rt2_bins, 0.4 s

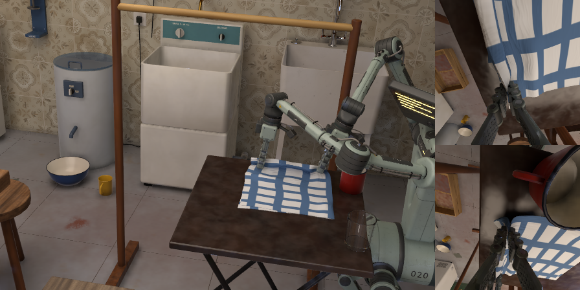R 465 116 820, 29 0 -96, 0 100 0, 4. L 675 118 809, 12 -2 -99, 0 100 -2, 4. Camera 584 1843 1664, 13 -90 -42, -98 -17 6

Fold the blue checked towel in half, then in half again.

0 127 129 161 128 123 128 243 127 129 167 119 117 130 242
